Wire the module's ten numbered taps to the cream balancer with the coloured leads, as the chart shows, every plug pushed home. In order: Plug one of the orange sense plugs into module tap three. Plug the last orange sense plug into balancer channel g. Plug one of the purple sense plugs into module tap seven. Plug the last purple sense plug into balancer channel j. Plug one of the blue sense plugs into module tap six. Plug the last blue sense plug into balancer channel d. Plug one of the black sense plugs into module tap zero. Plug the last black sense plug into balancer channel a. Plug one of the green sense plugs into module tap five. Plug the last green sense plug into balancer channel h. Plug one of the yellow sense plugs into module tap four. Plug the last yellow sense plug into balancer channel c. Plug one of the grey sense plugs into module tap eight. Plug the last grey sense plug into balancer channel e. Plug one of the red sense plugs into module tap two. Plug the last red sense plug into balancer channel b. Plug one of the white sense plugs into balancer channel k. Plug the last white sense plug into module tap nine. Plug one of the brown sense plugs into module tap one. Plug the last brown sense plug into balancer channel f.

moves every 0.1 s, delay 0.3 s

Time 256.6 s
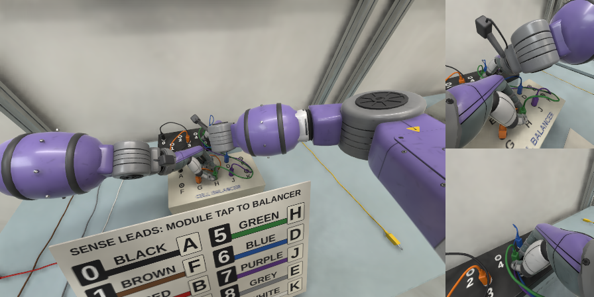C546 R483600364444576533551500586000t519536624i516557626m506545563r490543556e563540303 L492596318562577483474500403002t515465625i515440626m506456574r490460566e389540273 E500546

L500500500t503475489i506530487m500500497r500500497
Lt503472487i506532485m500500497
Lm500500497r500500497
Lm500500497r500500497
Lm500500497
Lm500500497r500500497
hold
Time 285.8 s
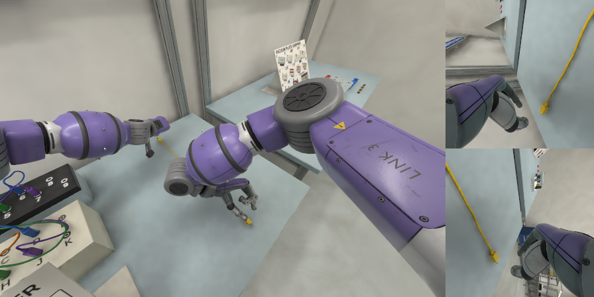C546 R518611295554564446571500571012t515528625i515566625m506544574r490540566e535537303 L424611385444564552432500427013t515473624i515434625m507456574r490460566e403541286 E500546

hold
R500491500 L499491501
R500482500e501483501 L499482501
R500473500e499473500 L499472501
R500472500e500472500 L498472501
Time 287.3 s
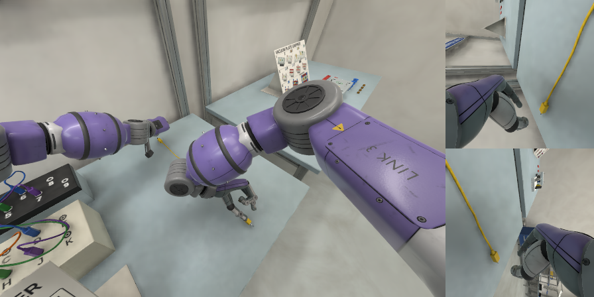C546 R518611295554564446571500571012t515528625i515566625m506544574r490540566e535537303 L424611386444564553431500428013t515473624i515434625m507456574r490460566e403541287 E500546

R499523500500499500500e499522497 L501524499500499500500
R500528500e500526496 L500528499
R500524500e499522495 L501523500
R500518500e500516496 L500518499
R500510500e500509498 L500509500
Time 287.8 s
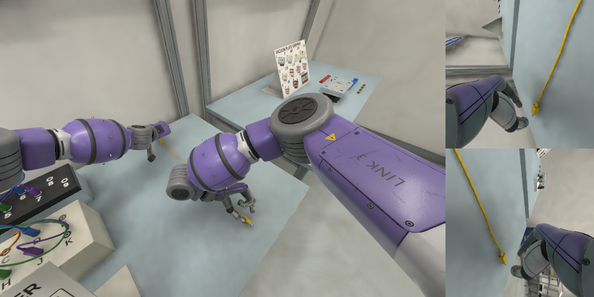C546 R518619295555564446570500571012t515528625i515566625m506544574r490540566e534545302 L424619385444564552432500427013t515473624i515434625m507456574r490460566e405547287 E500546

R500506500e500505499 L500506500
R500502500 L501503500
hold
R500501500
Rt499503500i500498500 Lt500497500i500502500
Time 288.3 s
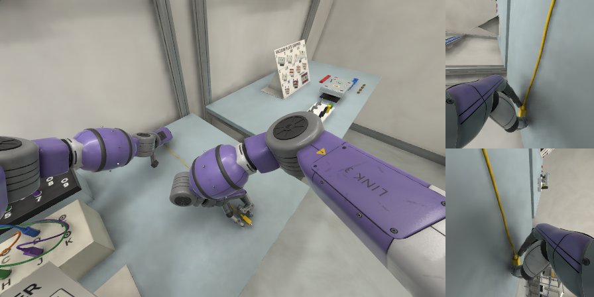C546 R518625295555564446570500571012t515528625i515566625m506544574r490540566e534550301 L424625385444564552432500427013t515473624i515434625m507456574r490460566e407551287 E500546

Rt500505500i501496500 Lt500495500i500504500
Rt500505500 Lt500495500i500504500
Rt500505500i500496500 Lt500495500i500505500
Rt500505500i500496500 Lt500495500i500505500
Rt500505500i500496500 Lt500496500i500505500
Rt500505500i500495500
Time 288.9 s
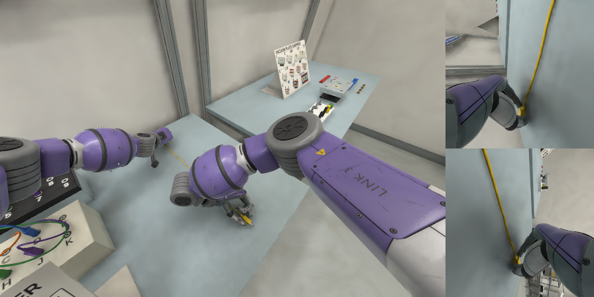C546 R518625295555564446570500571007t515532625i516563625m506544574r490540566e534550301 L424625385444564552432500427007t515468624i515437625m507456574r490460566e407551287 E500546

Rt501504499i501497499 Lt501496498i501505498
Rt501509497i501492497m500500498r500500498 Lt501491497i502509497m500501497r500500498
Rt501514495i502487495m500500497r500500497 Lt501487495i502512495m500500497r500500497
Rt501514495i502486495m500500497r500500497 Lt501492498i501507498m500500497r500500497
Rt501512496i502488496m500500497r500500497 Lt501495498i501505498m500500497r500500497
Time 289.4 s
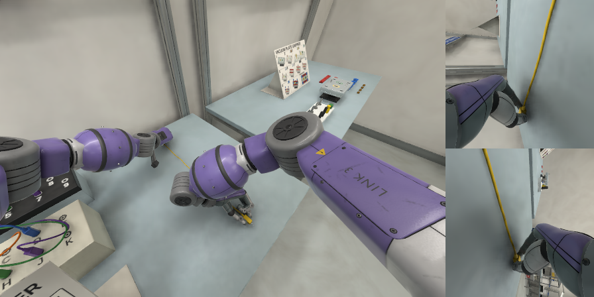C546 R518625295555564446570500571002t515536625i515560626m506544574r490540566e534550301 L424625385444564552432500427002t515465625i516440626m507456574r490460566e407551287 E500546

Rt501507498i501492498m500500497r500500497 Lm500500497r500500497
Rt501506498i501493498m500500497r500500497 Lm500500497r500500497
Rm500500497r500501497 Lm500500497
Rm500500497 Lt501493498i501507498m500500497r500499498
Rm500500497r500501499 Lt501488497i501512497m500500497
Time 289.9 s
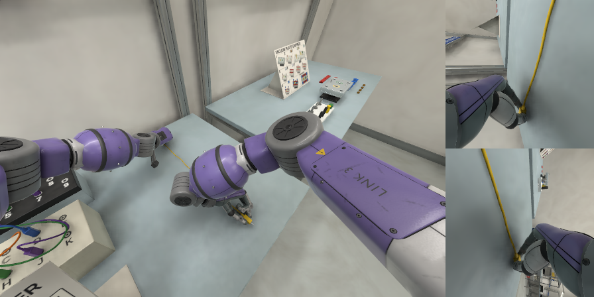C546 R518625295555564446570500571000t515537624i516560625m506544570r490540561e534550301 L424625385444564552432500427002t515465624i516441625m507456569r490460561e407551287 E500546

Lt501487496i502513496r500499498
Lm500499498
Lm500499498r500499498
Li502513495
Lr499499499
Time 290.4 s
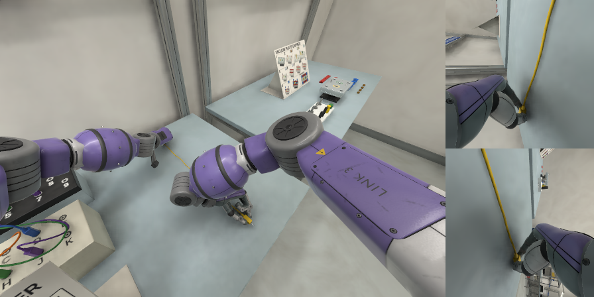C546 R518625295555564446570500571001t515536624i516560625m506544565r490541558e534550301 L424625385444564552432500427001t515464624i516441625m507456564r490459558e407551287 E500546

hold
hold
Rt502511497i502490497r500501500
Rt502514495i503486495m500500499r500501499
Ri502486495
Rt501516494i502484494m500501498r500501498
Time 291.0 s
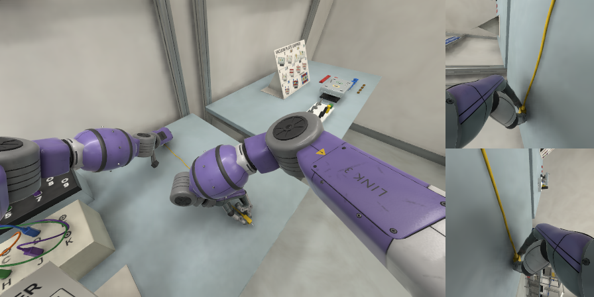C546 R518625295555564446570500571001t515536624i516560625m506544565r490541558e534550301 L424625385444564552432500427001t515464624i516441625m507455563r489457556e407551287 E500546

Rt502517494i503482494
Rt502514495i503486495
R500499500i502486495 L500499500
R499495501t502517494i502483493 L501494499
R498488502t502519493i502481492e499489503 L501487499
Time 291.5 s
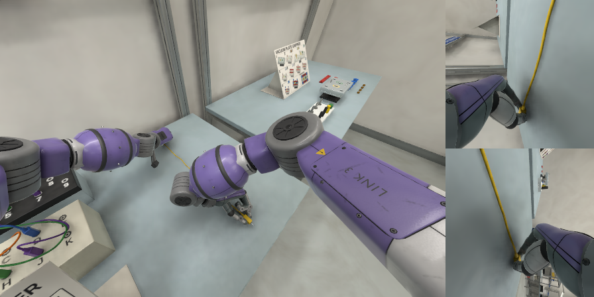C546 R518625295555564446570500571000t515537624i516559625m506545563r490543556e534550301 L424625385444564552432500427001t515464624i516442625m507455563r489457556e407551287 E500546

R495478503500499501500t502515494i502485494m500500499e498479504 L502477497500500499500
R492471503500498502500t502514495i502486495e498474504 L501471494499500498500
R485469503499495506500e500474503 L497468492497499495500
R478472501498492510500e502480503 L492472489495498492500
R474474501498490513500e503485502 L488474489494497490500t502484494i502515494
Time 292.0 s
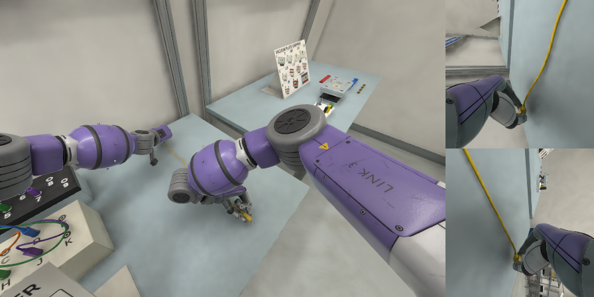C546 R517620296555564446570500572000t515537624i516559625m506545563r490543556e534545302 L424620384444565552432500427001t515464624i516442625m507455563r489457556e405547287 E500546

R472474502498489514500t503516495i503485495e504488502 L486475488493496489500t502481493i503518492
R471474502498489514500t502514495i502486495e504490501 L486473488494496489500t502484494i503515494r500499499
R471475501498489514500t503516495i503485495e503492501 L486476487493497488500t502481493i503518493
R471475501498489515500t502514496i502486495e503492501 L486474488493497488500t503478491i504521491e486481484
R472476501498489515500e503490501 L486475488493497489500t503476490i504524489e486488482
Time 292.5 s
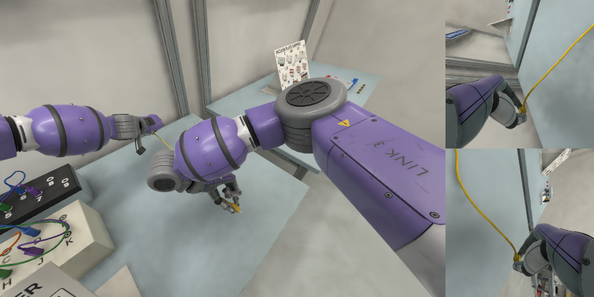C546 R506606297550573452558513581001t515537624i516559625m506545562r490543556e535535303 L421605379452575545435504424001t515464624i516442625m507455563r489457556e396534282 E500546

R471475502498488515500e501488500 L486475487493497489500t503478491i504522490e486491482
R471475501498488514500t502514495 L486475488493496488500t504476490i504524489e487493481
R471476501498489514500 L486475487493496488500t503484494i500517493m500500499
R472476501498489514500 L486476487493497488500t503487496i500514495
R472475502498489515500e501485499 L486475488494497488500t503486496
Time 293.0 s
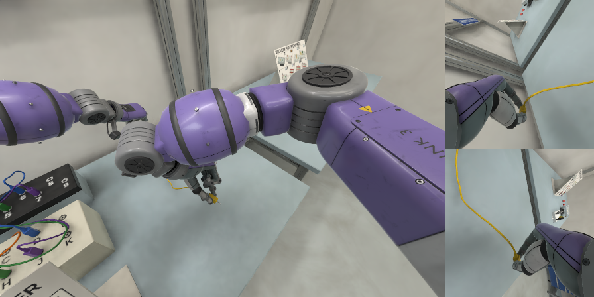C546 R488592298537583459531530590001t515537625i516560625m506545562r490543556e536529304 L413592371468589532441508420000t514463623i519442625m507455563r489456555e388524271 E500546

R473476502498489515500e503481499 L486477488493497489500t503488496i502513495
R472475502498489515500t502515494i503484494e501481498 L486475488493497489500
R473477502498489514500t502514495i503486495e502488499 L487477488493497489500
R478481501498491512500e501487498 L489481491495497491500t502487496i502512496
R486488501498494508500t502515495i502484494e501487498 L492489493496498494500
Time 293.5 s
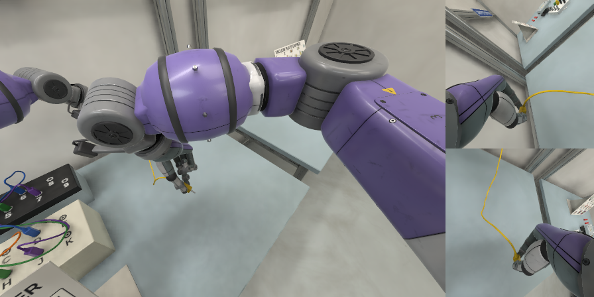C546 R475581299524589462507537593000t515537624i516560625m506545562r490543556e536523303 L407580365484596521447510416001t515464624i516441625m507455562r489456555e384523265 E500546

R493493501t502513496i501486495e500489498 L497492497498499496500
R498499500500499502500
Rt502514495 L499500500
hold
hold
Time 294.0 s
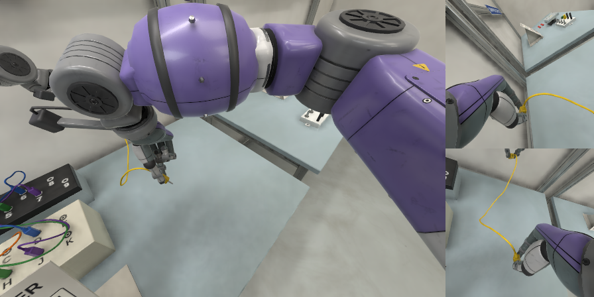C546 R465573300514591462488540591001t515537624i516559625m506545562r490543556e537516303 L403572361498599513452510413001t516464624i516441625m507455562r489456555e382522261 E500546

hold
hold
hold
hold
B500501501
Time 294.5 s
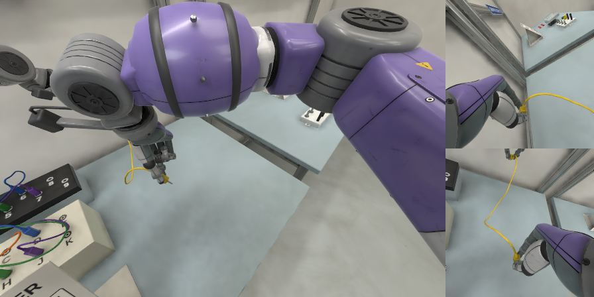C546 R465572300514592463487539591001t515537624i516559625m506545562r490543556e537516303 L403572361497599513452510413001t516464624i516441625m507455562r489456555e382522261 E500546

B499504509
B497509525
B494516544
B492521558
B492524563
B492523561
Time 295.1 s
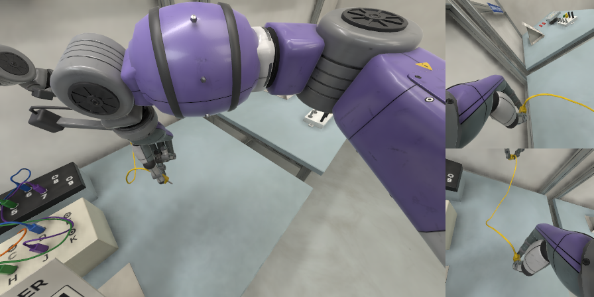C546 R464572300513592463487539591000t515537624i516559625m506545562r490543556e533516302 L403572360497599513452510413001t516464624i516441625m507455562r489456555e379522258 E500546

B494519553
B495513538
Lt500487495i502513495 B498506517
hold
hold
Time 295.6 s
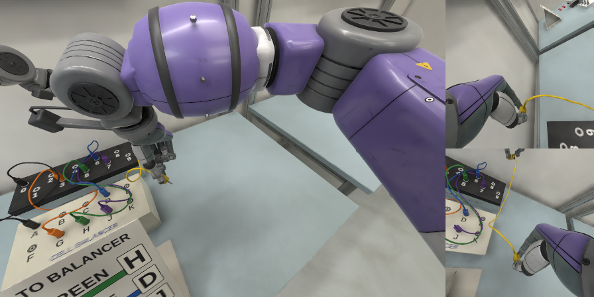C546 R465573300514592463487539591000t515537624i516559625m506545562r490543556e537516302 L403572361498599513452510413001t516464624i516441625m507455562r489456555e382522261 E500546

hold
hold
L499500499
hold
hold
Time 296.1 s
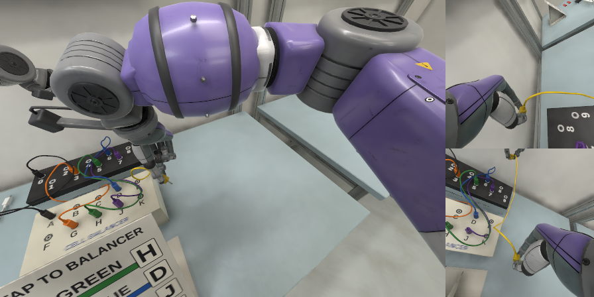C546 R465573300514592463487539591000t515537624i516559625m506545562r490543556e537516302 L403572360497599513452510413001t515464624i516442625m507455562r489456555e382522261 E500546

hold
hold
hold
hold
Lt502487496
hold
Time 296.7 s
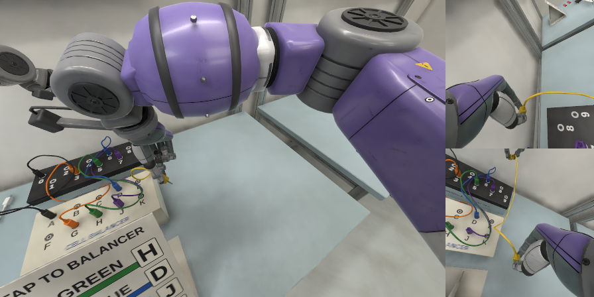C546 R465573300514592463487539591001t515537624i516559625m506545562r490543556e537516303 L403572361497599513452510413001t515464624i516442625m507455562r489456555e382522261 E500546

R498500500500499501500 L499500499500500499500
R494499500500498503500 L497500497499499498500
R488499501499495506500 L494499494497498495500
R480498501498492510500 L490498491495498492500
R474498501498490513500 L487498489494498490500
R472498502499489514500t503513496i502485495 L485499488494497489500
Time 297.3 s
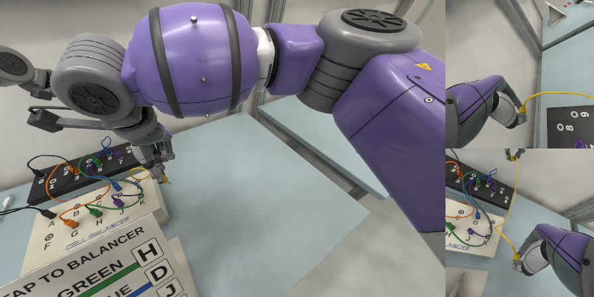C546 R464572300513592463485539591001t515537624i516559625m506545562r490543556e537516303 L402572360499599513452510413001t515464624i516442625m507455562r489456555e382523261 E500546

R472498502498489514500t503516494i502483493 L485499488494497489500
R472498502498489515500t503519493i503480492e499507501 L485499487494497488500
R472498502498489515500t503523491i504477490e499503500 L486498487494497489500
R472497502498489515500t503526489i505475488 L485499487493496489500
R472498501498489515500t504528487i505472486 L485499487493496489500
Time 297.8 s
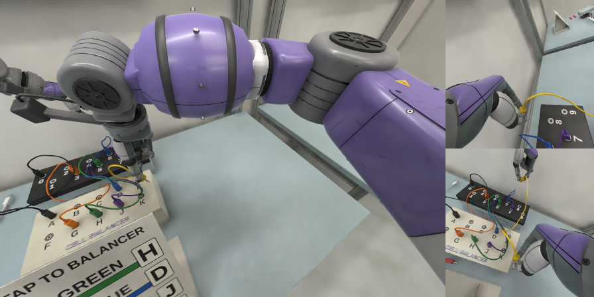C546 R450571300500592461462536585001t516537624i516559625m506545562r490543556e536522303 L397572354515599503458509410001t515464624i516442625m507455562r489456555e380525258 E500546

R472499502498489515500t505529486i503470484e495511500 L485500487493497489500
R472498502499489515500i505471485e493508500 L485499487494497489500
R471498502499489515500e491513499 L486499487494497488500
R471499501498489515500e488520498 L485500487493497488500
R471497502498489514500e486518496 L486499488494497489500
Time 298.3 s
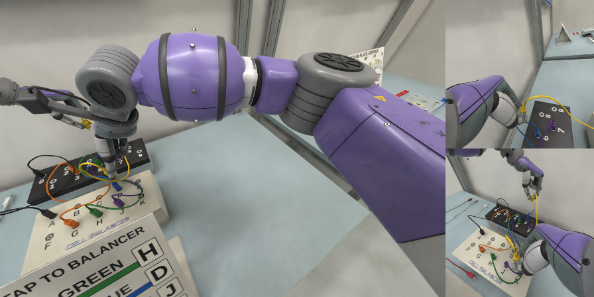C546 R435570301485588456437526574000t515537624i516559625m506545562r490543556e534527303 L390571347535593494465507406001t515464624i516442625m507455562r489456555e379526257 E500546

R472499503498489514500e484519496 L486501488494497489500
R473501502498489514500e483518495 L486502487494497490500
R476507501498491512500t504526488i505473487e484516494 L488506489494497491500
R484516501499494509500t505529487i506471485e488515494 L492517493496498494500e503514506
R492528501500497505500t504527488i505472487 L496529496498500497500e504520507
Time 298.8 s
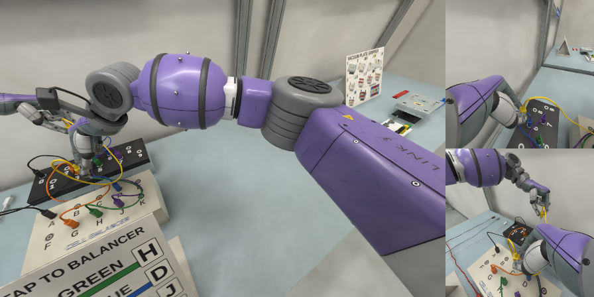C546 R418569302472581448418508557000t516538624i516559625m506545562r490543556e525536301 L383570339556582486472503404001t515464624i516442625m507455562r489456555e380529258 E500546

R497536501t503519492i504480491 L499537498e504522506
R499535500t503516494i503483493r499500499 L500534500e505520506
R500527500t502513496i501486495 L500527500500500500500e505516505
R500517500 L500518500e504511503
R500508500
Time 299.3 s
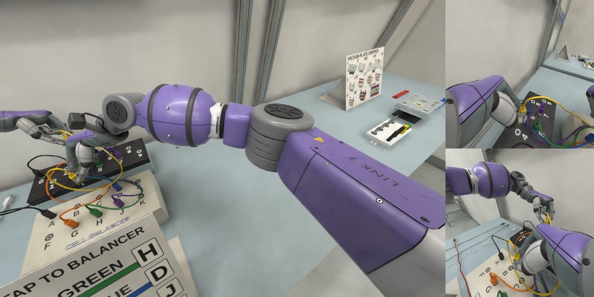C546 R412581302468577444413500550000t515537624i518559625m506545562r490543556e521546298 L380582336562577484474500403001t515464624i516442625m507455562r489456555e382538261 E500546

hold
hold
hold
hold
hold
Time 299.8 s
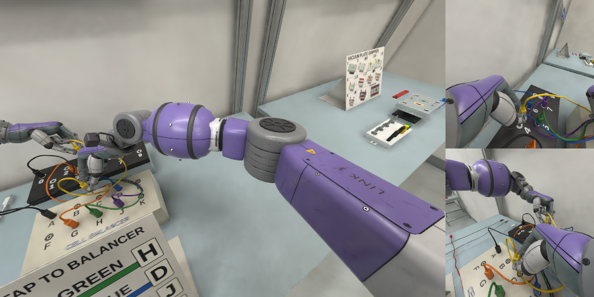C546 R412587302468577444413500550001t515536625i516559625m506545562r489543555e521549298 L380589336562577484474500403001t515464624i516442625m507455562r489456555e383541263 E500546

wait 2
R500506500
R499512500
R498515500 L501501500
R499512498
R500508495t501515494 L500500500
R501504492
R502501489
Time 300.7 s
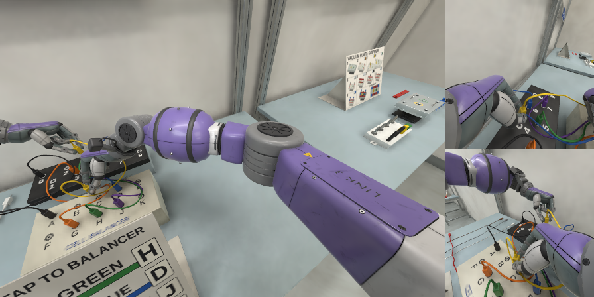C546 R412591302468577444413500550001t515536625i516559625m506545562r489543555e520551297 L380589336562577484474500403001t515464624i516442625m507455562r489456555e383541262 E500546

R502500489
R503500490
R503500492
R502500495
R500500499
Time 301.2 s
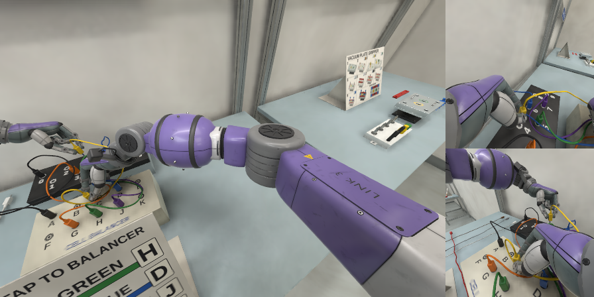C546 R412593297468577445413500550001t515537624i516559625m506545562r489543555e523551298 L380589336562577484474500403001t515464624i516442625m507455562r489456555e383541263 E500546

R498500505
R497499510
R498499515
R500498515
R501499510
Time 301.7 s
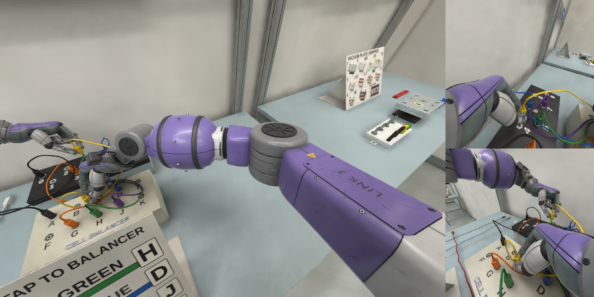C546 R413593297468577444413500550001t515537624i516559625m506545562r489543555e522552297 L380589336562577484474500403001t515464624i516442625m507455562r489456555e383541263 E500546

hold
hold
hold
R499492501
R497484503
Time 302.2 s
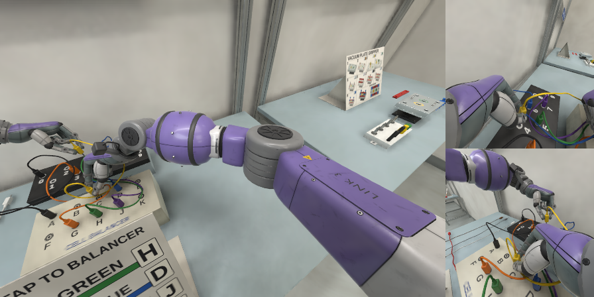C546 R412593302468577444413500550001t515537624i516559625m506545562r489543555e521552297 L380589336562577484474500403001t515464624i516442625m507455562r489456555e383541263 E500546

R495483506
R494490509
R494497512
R494504511
R496511507
R498515502
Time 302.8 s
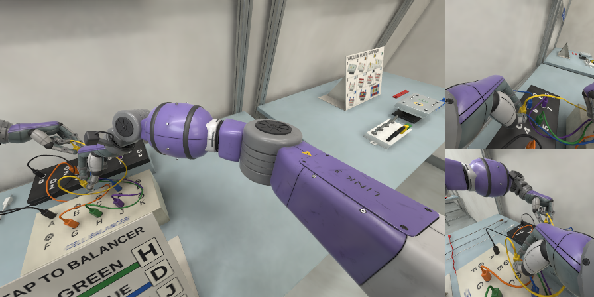C546 R411587304468577445413500550001t515537624i516559625m506545562r489543555e519549297 L380589336562577484474500403001t515464624i516442625m507455562r489456555e383541263 E500546

R501513500
R502508497
R504503494
R505501490
R507499489
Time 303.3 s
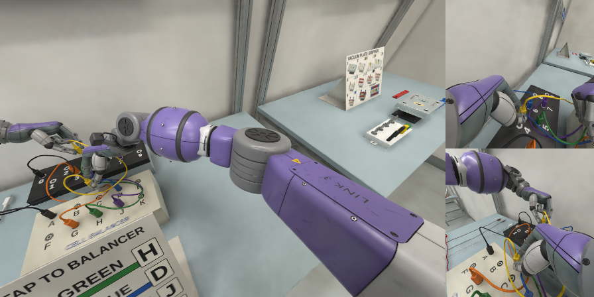C546 R409592307468577444413500550001t515537624i516559625m506545562r489543555e515552294 L380589336562577484474500403001t515464624i516442625m507455562r489456555e383541263 E500546

R506499489
R504499494
hold
hold
hold
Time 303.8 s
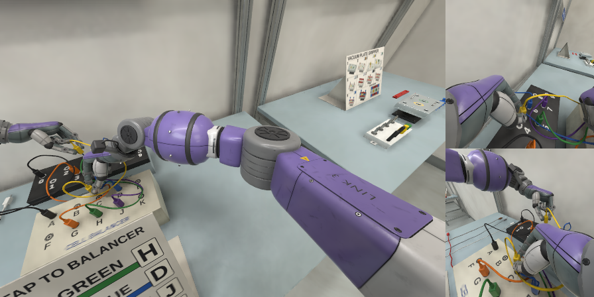C546 R412592303468577445413500550000t515537624i516559625m506545562r489543555e520552296 L380589336562577484474500403001t515464624i516442625m507455562r489456555e383541263 E500546

R500501499 L500508500
R501502499 L500515499
L500515499
R500502500 L500511500t503487496i502512496
R500503499 L500508500e503509503
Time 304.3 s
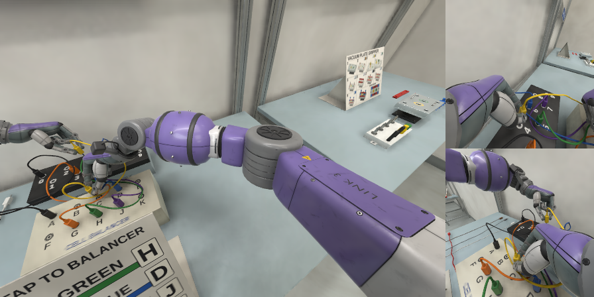C546 R412592302468577444413500550000t515537624i516559625m506545562r489543555e521552297 L380591336562577483474500403001t515464624i516442625m507455562r489456555e383543263 E500546

R500505500 L500507500
R500505500 L499506500
R500504500 L500504500
L500503500
Rt502518494i503483494m500500501r501500501 Lt501486495i502514495
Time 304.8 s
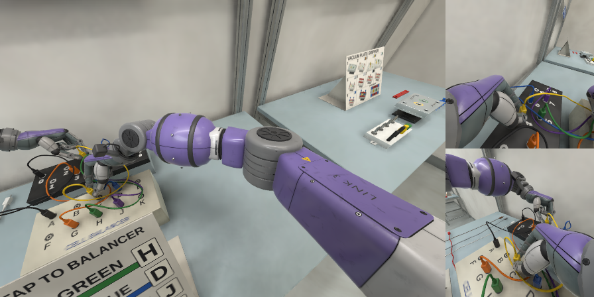C546 R412594302468577444413500550000t515537624i516559625m506545562r489543555e521553296 L380596336562577484474500403001t516464624i516441625m507455562r489456555e385546265 E500546

Rt502521492i503480492 Lt502483494i503517494r500500501
Rt502524490i504477490 Lt502480492i504520492
Rt503526489i505474489 Lt502477491i504523490
Rt504530486i506471485 Lt503473488i504526487
R499503500t503529487i503471486 L500503500t502477490i501524489
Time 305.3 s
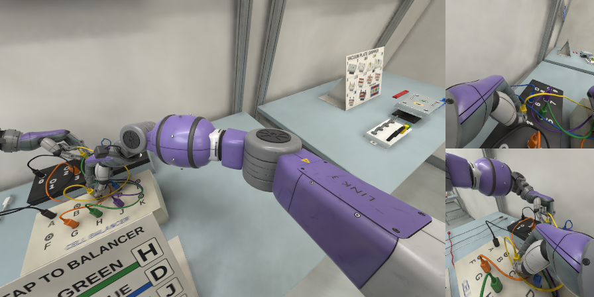C546 R412595302468577444413500550000t515537624i516559625m507545563r490543556e521553296 L380596336562577484474500403001t516464624i516441625m507455562r489456556e385546265 E500546

R500506500t504528487 L500505500t503475489i503526488
R501507500i506472487 L499507498t504474488i505526487
R502508500 L499508498
R500506499 L500506498t503474489
R499506499 L502505499
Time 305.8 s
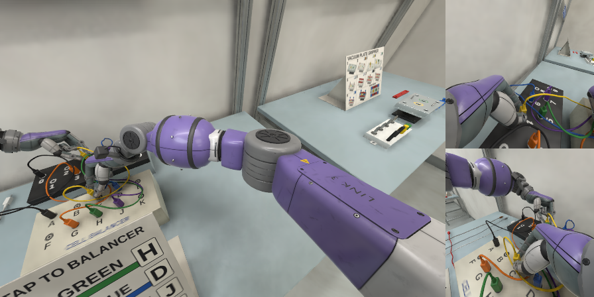C546 R412595302468577444413499550000t515538624i516559625m507545563r490543556e520554296 L380597336562577484474500403000t516463624i516442625m507455562r489456556e385547266 E500546

R498505500 L500505501
R499505501 L499505502
R500506502 L498505501
R501506501 L498506499
R501508500 L498508499
